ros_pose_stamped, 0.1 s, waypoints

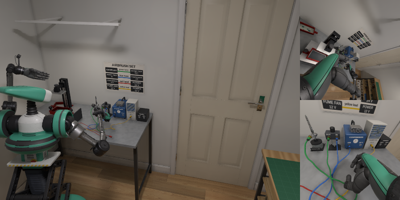R 500 -371 77, 33 37 -87, 75 -67 0, 14, tips 17 27 106, 17 67 108, 6 44 74, -10 40 66, -21 39 60. L 403 31 548, -24 -96 -15, -89 16 43, 96, tips 15 12 123, 21 -106 124, 4 -106 125, -13 -107 122, -28 -104 102. Base. Camera -1251 -783 1097, 91 -1 -42, -1 -100 0
right_pose: {position: {x: 0.4995, y: -0.3711, z: 0.0768}, orientation: {x: -0.882, y: -0.395, z: -0.234, w: 0.104}}
right_gripper: {position: 0.0138}
right_thumb: {thumb_x: 0.0172, thumb_y: 0.0269, thumb_z: 0.1065}
right_index: {index_x: 0.0172, index_y: 0.0674, index_z: 0.1076}
right_middle: {middle_x: 0.0065, middle_y: 0.0440, middle_z: 0.0739}
right_ring: {ring_x: -0.0097, ring_y: 0.0402, ring_z: 0.0659}
right_little: {little_x: -0.0215, little_y: 0.0392, little_z: 0.0598}
left_pose: {position: {x: 0.4034, y: 0.0310, z: 0.5485}, orientation: {x: 0.588, y: -0.480, z: 0.274, w: 0.591}}
left_gripper: {position: 0.0960}
left_thumb: {thumb_x: 0.0151, thumb_y: 0.0120, thumb_z: 0.1231}
left_index: {index_x: 0.0211, index_y: -0.1057, index_z: 0.1242}
left_middle: {middle_x: 0.0040, middle_y: -0.1062, middle_z: 0.1253}
left_ring: {ring_x: -0.0125, ring_y: -0.1069, ring_z: 0.1215}
left_little: {little_x: -0.0281, little_y: -0.1044, little_z: 0.1022}
base: {forward: 0.0000, left: 0.0000, turn_left: 0.000}

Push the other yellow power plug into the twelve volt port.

right_pose: {position: {x: 0.4922, y: -0.3517, z: 0.0776}, orientation: {x: -0.861, y: -0.435, z: -0.238, w: 0.112}}
right_gripper: {position: 0.0141}
right_index: {index_x: 0.0167, index_y: 0.0685, index_z: 0.1075}
right_middle: {middle_x: 0.0065, middle_y: 0.0440, middle_z: 0.0740}
right_ring: {ring_x: -0.0098, ring_y: 0.0402, ring_z: 0.0657}
right_little: {little_x: -0.0210, little_y: 0.0393, little_z: 0.0600}
left_pose: {position: {x: 0.4040, y: 0.0315, z: 0.5484}, orientation: {x: 0.588, y: -0.480, z: 0.274, w: 0.591}}
left_index: {index_x: 0.0211, index_y: -0.1056, index_z: 0.1242}
base: {forward: -0.0001, left: 0.0001, turn_left: 0.000}
